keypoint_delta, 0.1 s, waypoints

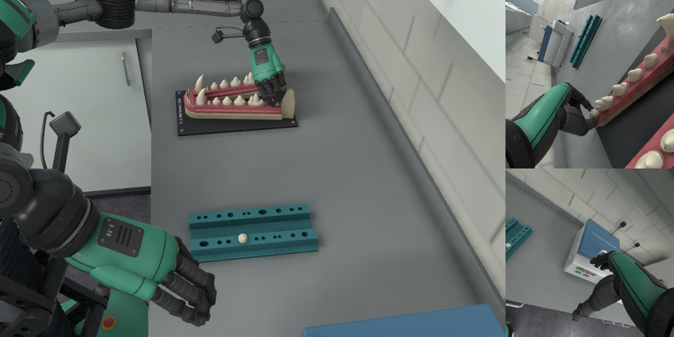R -100 477 274, 0 100 0, 100 0 -4, 96, tips 15 -12 123, 21 106 124, 4 106 125, -13 107 122, -28 104 102. L 68 729 982, 36 93 -1, 0 1 100, 4, tips 16 -33 124, 16 -61 126, 7 -44 66, -10 -41 59, -21 -40 53. Camera 800, 2 71 70, 100 -3 0

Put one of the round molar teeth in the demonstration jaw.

R500500500 L501506499499501497499501506t501494498i501506498m500500500r500500500l500500500
